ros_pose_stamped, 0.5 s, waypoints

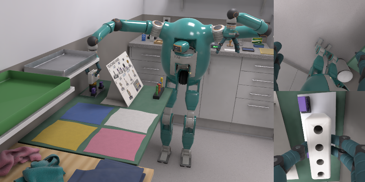R 484 -591 139, 1 -1 -100, -3 -100 1, 27, tips 0 -22 145, 12 22 146, -12 22 147. L 339 297 354, 0 0 -100, 50 -87 0, 126, tips 0 75 145, 12 -74 147, -12 -74 147. Base. Camera 2300 161 776, -91 -22 -36, -24 97 3
right_pose: {position: {x: 0.4839, y: -0.5911, z: 0.1393}, orientation: {x: 1.000, y: -0.015, z: 0.003, w: 0.005}}
right_gripper: {position: 0.0271}
right_thumb: {thumb_x: 0.0000, thumb_y: -0.0220, thumb_z: 0.1445}
right_index: {index_x: 0.0115, index_y: 0.0222, index_z: 0.1458}
right_middle: {middle_x: -0.0115, middle_y: 0.0222, middle_z: 0.1465}
left_pose: {position: {x: 0.3395, y: 0.2966, z: 0.3540}, orientation: {x: -0.966, y: -0.259, z: 0.000, w: 0.002}}
left_gripper: {position: 0.1261}
left_thumb: {thumb_x: 0.0000, thumb_y: 0.0751, thumb_z: 0.1454}
left_index: {index_x: 0.0115, index_y: -0.0740, index_z: 0.1466}
left_middle: {middle_x: -0.0115, middle_y: -0.0740, middle_z: 0.1466}
base: {forward: 0.0000, left: 0.0000, turn_left: 0.000}

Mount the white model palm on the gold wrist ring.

right_pose: {position: {x: 0.4831, y: -0.5905, z: 0.1361}, orientation: {x: 1.000, y: -0.015, z: 0.001, w: 0.004}}
right_gripper: {position: 0.0441}
right_thumb: {thumb_x: 0.0000, thumb_y: -0.0311, thumb_z: 0.1451}
right_index: {index_x: 0.0115, index_y: 0.0303, index_z: 0.1459}
right_middle: {middle_x: -0.0115, middle_y: 0.0313, middle_z: 0.1466}
left_pose: {position: {x: 0.3399, y: 0.2962, z: 0.3535}, orientation: {x: -0.966, y: -0.259, z: 0.001, w: 0.002}}
base: {forward: 0.0000, left: 0.0001, turn_left: 0.000}
